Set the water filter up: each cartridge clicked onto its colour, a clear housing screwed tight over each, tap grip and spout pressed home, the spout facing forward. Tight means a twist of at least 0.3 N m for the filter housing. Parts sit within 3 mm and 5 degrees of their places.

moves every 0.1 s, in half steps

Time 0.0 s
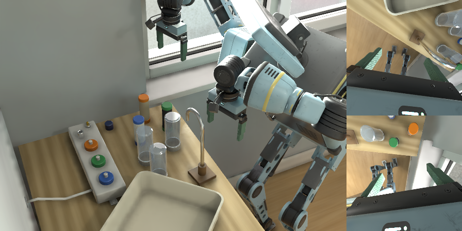C539 R496724612501600500432501573110e529680682 L538735519500600499431501572110e605695484

hold
R500496500 L500496500
R502486500e491498504 L500486500e493506494
R502474500e486490507 L501472502e489504493
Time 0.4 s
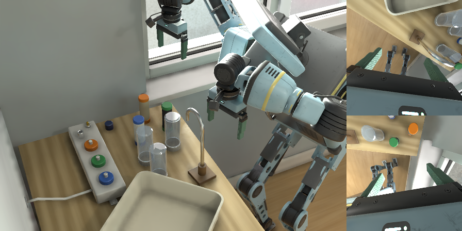C539 R497722612501600500432501573110e529680682 L538732519500600499431501572110e604696484

R500462500e488478506 L500462502e490494498
R500452502500500502500e493470503 L500452500e491484502
R500450502e495466503 L500448500500500502500e493478504
R500456500e496464501 L502454500e497474503
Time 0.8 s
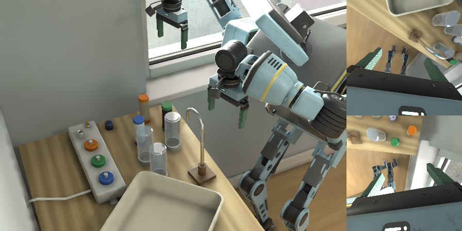C539 R497711613500600499432500573110e527674683 L538721519499600499431500572110e602693484

R500460500e498464501 L502460500e497472503
R500462500e500464502 L500464500498500500500e499470506
R502460500e500464502 L500460500e498468508
R502462500498500500500e500462502 L500460500e499470506
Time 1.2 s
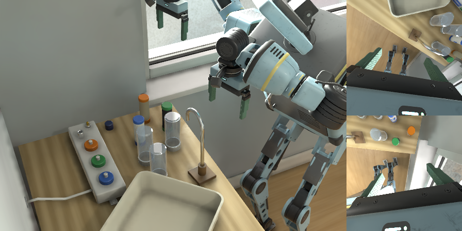C539 R497702613500600499432500573110e526666683 L539713519499600498431501572110e602686485

R500460500e501460504 L500460500e501466506
R500460500e500458502 L500460502e503464507
R500460500e500456502 L500460502e503464507
R500456500e501452502 L500456500e504462509
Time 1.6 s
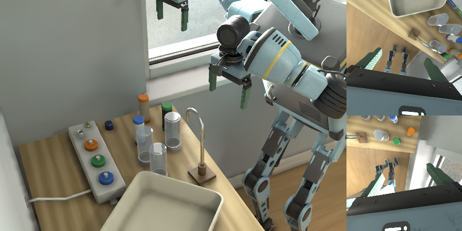C539 R497693613500600499432501573110e527656683 L539703519499600498431501572110e602678487

R500456500e504450501 L500456498e506460510
R500460500e502454500 L500462500e506464512
R500466500e500456500 L500468500e506468512
R499474498e498456500 L498476500e506472512
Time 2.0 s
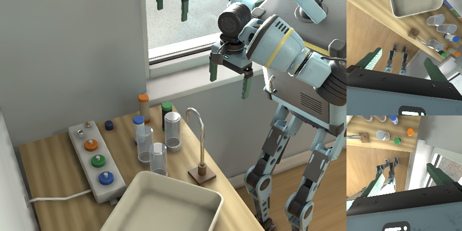C539 R497685613500600499432501573110e527646683 L539695519499600498431501572110e603670490

R497486497502500499500e496464499 L497490497502500499500e504482509
R497500497e493484496 L497502497e501498504
R497506497 Le498508500
L500500500
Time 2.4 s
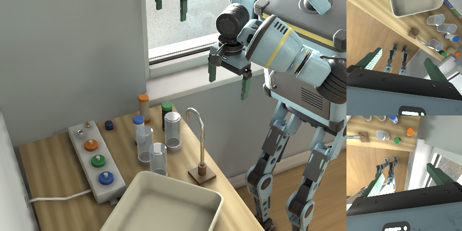C539 R496685612501600500432501573110e526641683 L538695518501600500431501572110e604669491

hold
hold
R472496477
R443498456
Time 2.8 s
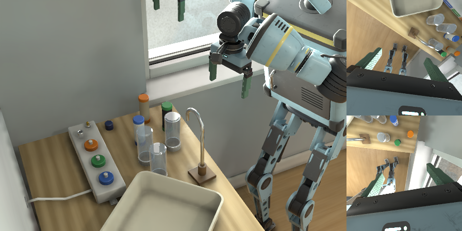C539 R492684609501600500432501573110e525640681 L538695519500600499431501572110e604669491

R440500451 L499500498
R452498460500500502500
R474496480
R493498496
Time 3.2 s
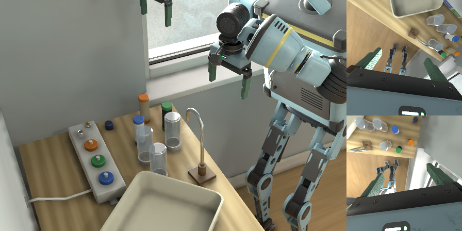C539 R484684602500600500432500573110e521637670 L538695518500600499431501572110e604669491

hold
hold
hold
B502502498
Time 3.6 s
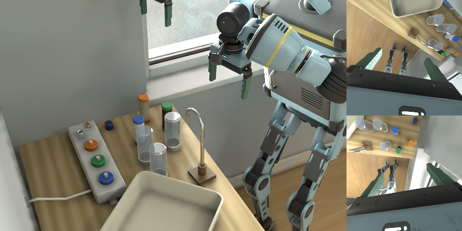C539 R483684603500600500432500573110e521637670 L538695519500600499431501572110e604669491

B507507493
B512512488
B516516484
B520520481
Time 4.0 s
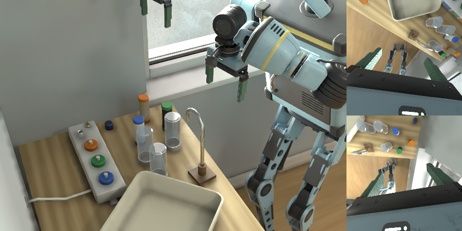C539 R483684600500600500435500576110e523637667 L535695514500600499434501575110e600669485

B525524477
B528527473
B531530470
B534532468
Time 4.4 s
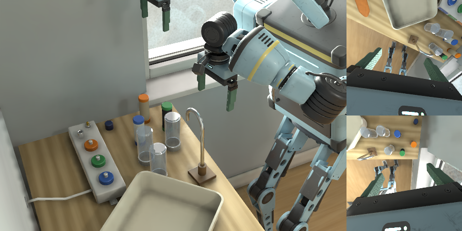C539 R483684594500600500441500581110e528637658 L527695504500600499440501580110e590669471

B536533466
B537535464
B537536463
B537535464
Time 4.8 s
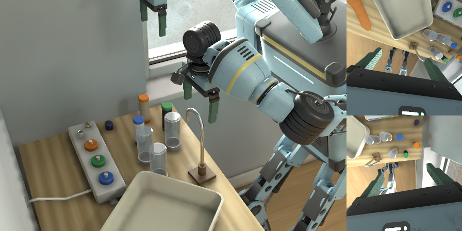C539 R482684587500600500451500587110e533637646 L515695493500600499449501586110e574669453

B537534465
B536534466
B534532467
B532530469
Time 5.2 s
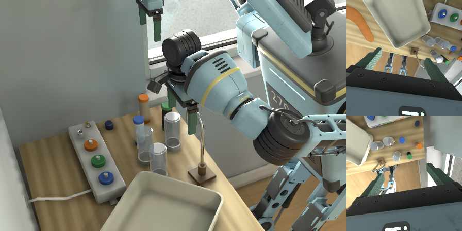C539 R479684580500600500460500592110e537637633 L503695483500600499459501591110e557669437

B528527473
B524524476
B521520480
B517516484
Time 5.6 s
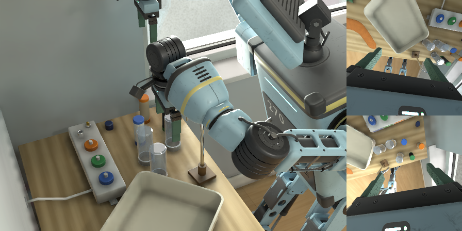C539 R477684576500600500467500594110e538637624 L494695477500600499465501594110e544669427

B512512488
B507508492
hold
hold
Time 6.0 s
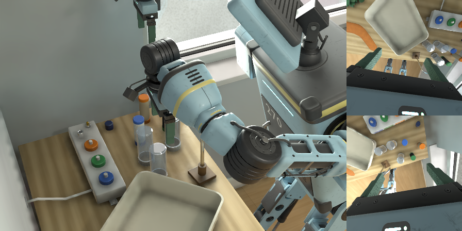C539 R477684575500600500468500595110e539637621 L492695476500600499467500594110e540669423

hold
hold
R499500498
hold
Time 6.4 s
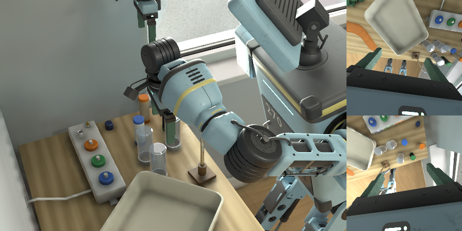C539 R477684575500600500468500595110e539637621 L492695476500600499467501594110e540669424

hold
hold
hold
R500500502
R501500506500502500500
